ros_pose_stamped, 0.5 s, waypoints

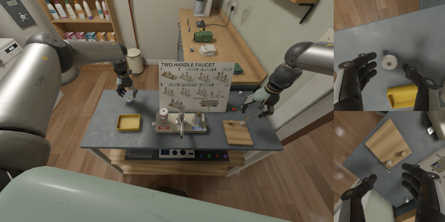R 594 -336 151, -1 0 -100, 44 90 0, 58, tips 0 -38 145, 23 37 147, 0 37 147, -23 36 147. L 665 371 64, 1 3 -100, -10 -99 -3, 58, tips 0 39 145, 23 -37 146, 0 -37 147, -23 -37 146. Base. Head 11 53. Camera 129 14 678, 59 12 -80, 19 -98 0
right_pose: {position: {x: 0.5937, y: -0.3359, z: 0.1506}, orientation: {x: -0.225, y: -0.974, z: 0.001, w: 0.003}}
right_gripper: {position: 0.0576}
right_thumb: {thumb_x: 0.0000, thumb_y: -0.0383, thumb_z: 0.1452}
right_index: {index_x: 0.0230, index_y: 0.0369, index_z: 0.1468}
right_middle: {middle_x: 0.0000, middle_y: 0.0370, middle_z: 0.1470}
right_ring: {ring_x: -0.0230, ring_y: 0.0365, ring_z: 0.1467}
left_pose: {position: {x: 0.6650, y: 0.3714, z: 0.0643}, orientation: {x: -0.999, y: 0.049, z: -0.004, w: 0.013}}
left_gripper: {position: 0.0580}
left_thumb: {thumb_x: 0.0000, thumb_y: 0.0386, thumb_z: 0.1448}
left_index: {index_x: 0.0230, index_y: -0.0373, index_z: 0.1463}
left_middle: {middle_x: 0.0000, middle_y: -0.0372, middle_z: 0.1466}
left_ring: {ring_x: -0.0230, ring_y: -0.0371, ring_z: 0.1464}
base: {forward: 0.0000, left: 0.0000, turn_left: 0.000}
head: {pan: 0.193, tilt: 0.926}

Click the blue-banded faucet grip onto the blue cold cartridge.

right_pose: {position: {x: 0.5941, y: -0.3360, z: 0.1511}, orientation: {x: -0.225, y: -0.974, z: 0.001, w: 0.003}}
right_gripper: {position: 0.0573}
right_thumb: {thumb_x: 0.0000, thumb_y: -0.0382, thumb_z: 0.1453}
right_index: {index_x: 0.0230, index_y: 0.0376, index_z: 0.1468}
right_middle: {middle_x: 0.0000, middle_y: 0.0367, middle_z: 0.1469}
right_ring: {ring_x: -0.0230, ring_y: 0.0361, ring_z: 0.1467}
left_pose: {position: {x: 0.6568, y: 0.3692, z: 0.0510}, orientation: {x: -0.999, y: 0.049, z: -0.004, w: 0.012}}
left_gripper: {position: 0.0583}
left_index: {index_x: 0.0230, index_y: -0.0372, index_z: 0.1463}
left_middle: {middle_x: 0.0000, middle_y: -0.0369, middle_z: 0.1466}
left_ring: {ring_x: -0.0230, ring_y: -0.0369, ring_z: 0.1465}
